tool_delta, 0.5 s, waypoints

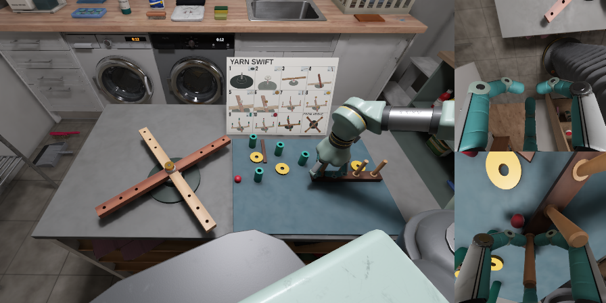R 307 589 403, 0 100 -1, 3 -1 -100, 16, tips 0 -15 133, 14 8 133, -14 8 133. L -435 333 122, 0 100 0, 91 0 42, 22, tips 0 19 133, 17 -10 133, -16 -10 133. Base. Head -24 50. Camera 628, 0 77 64, 100 0 0

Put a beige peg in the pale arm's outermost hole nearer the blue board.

R500500500500500500484t500508496i489494493m511494494 L500500500500500500501t500501500i500500500m500499500 B500500500
